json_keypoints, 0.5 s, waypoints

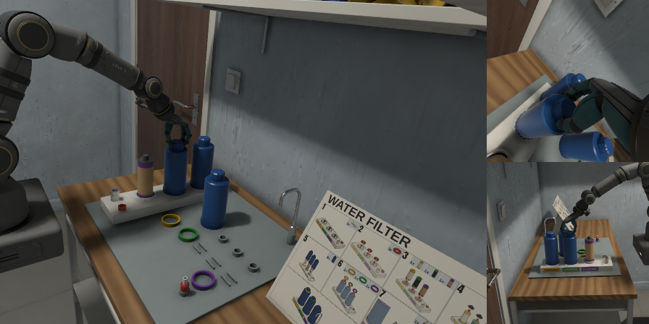R 557 94 219, 0 0 -100, 100 3 0, 33, tips 6 17 104, 22 61 105, 6 64 105. Base. Camera 66 -805 608, 61 69 -39, 78 -62 12
{"arm": {"points": [557.1, 94.8, 339.2, 530.6, 93.6, 219.3, 583.4, 95.2, 219.2], "thumb": [6.0, 17.0, 103.8], "index": [21.8, 60.9, 104.9], "middle": [6.0, 63.8, 105.5]}, "base": [0.0, 0.0, 0.000]}

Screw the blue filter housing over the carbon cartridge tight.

{"arm": {"points": [557.2, 92.7, 339.8, 539.8, 97.1, 219.7, 575.6, 88.1, 219.9], "thumb": [22.3, 50.2, 91.6], "index": [18.2, 44.7, 100.8], "middle": [4.1, 43.9, 98.5]}, "base": [-0.1, -0.2, 0.000]}
